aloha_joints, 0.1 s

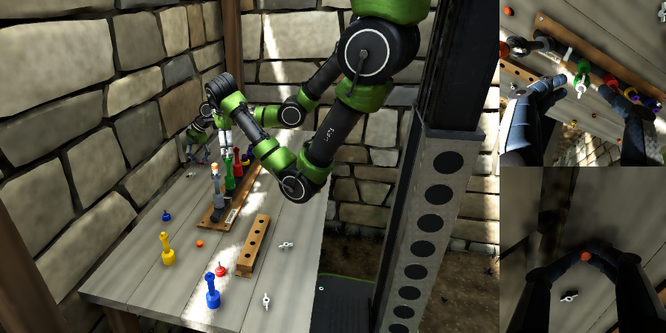R joints 3 32 61 21 -58 147, 720 -217 817, 0 0 -100, -91 -42 -1, 8, tips 0 -11 144, 12 14 146, -12 14 146. L joints -23 18 115 25 -102 150, 500 -2 995, -2 4 -100, 42 -91 -5, 46, tips 0 32 145, 12 -31 146, -12 -31 146. Torso joints 621. Base. Camera 133 889 1476, 27 -83 -50, -96 -28 -5
[-0.404, 0.309, 2.013, 0.429, -1.787, 2.618, 0.36, 0.000, 0.032, 0.145, 0.012, -0.031, 0.146, -0.012, -0.031, 0.146, 0.045, 0.551, 1.069, 0.363, -1.004, 2.560, 0.06, 0.000, -0.011, 0.144, 0.012, 0.014, 0.146, -0.012, 0.014, 0.146, 0.621, 0.000, 0.000, 0.000]

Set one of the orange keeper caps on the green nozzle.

[-0.391, 0.349, 2.042, 0.434, -1.850, 2.651, 0.36, 0.000, 0.032, 0.145, 0.012, -0.031, 0.146, -0.012, -0.031, 0.146, 0.045, 0.551, 1.071, 0.363, -1.006, 2.561, 0.00, 0.000, 0.001, 0.139, 0.012, 0.002, 0.142, -0.012, 0.003, 0.142, 0.621, 0.000, 0.000, 0.000]
